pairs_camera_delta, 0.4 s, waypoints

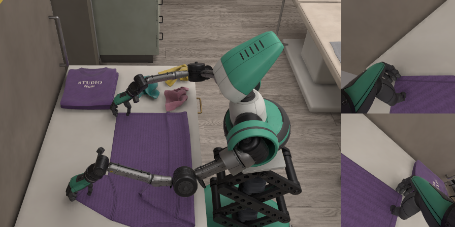R -251 2 1965, -1 74 67, -100 -1 -1, 42, tips 15 19 124, 21 75 125, 4 75 125, -12 76 122, -27 77 109. L -370 333 1598, -1 74 67, 100 0 0, 42, tips 15 -18 124, 21 -75 125, 4 -75 125, -13 -76 122, -28 -77 109. Base. Camera 2139, 1 -74 -67

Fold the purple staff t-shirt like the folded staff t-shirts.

R: position x=-1 y=+3 z=+4 grip=+1 thumb thumb_x=+0 thumb_y=+0 thumb_z=+0 index index_x=+0 index_y=+0 index_z=+0 middle middle_x=+0 middle_y=+0 middle_z=+0 ring ring_x=+0 ring_y=+0 ring_z=+0 little little_x=+0 little_y=+0 little_z=+0 | L: position x=+0 y=+4 z=+3 grip=+1 thumb thumb_x=+0 thumb_y=+0 thumb_z=+0 index index_x=+0 index_y=+0 index_z=+0 middle middle_x=+0 middle_y=+0 middle_z=+0 ring ring_x=+0 ring_y=+0 ring_z=+0 little little_x=+0 little_y=+0 little_z=+0 | base forward=+0 left=+0 turn_left=+0.0
